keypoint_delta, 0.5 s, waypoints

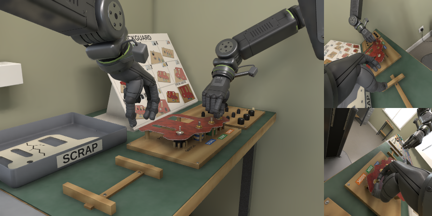R 159 242 774, -3 100 -5, -48 -5 -88, 2, tips 14 28 90, 16 49 89, 5 36 58, -8 34 51, -18 34 47. L -38 164 532, 0 100 0, -52 0 -85, 40, tips 13 -13 104, 20 -66 105, 6 -65 105, -8 -34 56, -18 -33 50. Base. Camera 273, 0 26 96, 100 -1 0

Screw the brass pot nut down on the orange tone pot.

R503499499503501500485500499t501496501i499506502m500499502r500499502l500499502 L500500500502500503498500496t500500500i500501500m500499500r499500500l500500500 B500500500
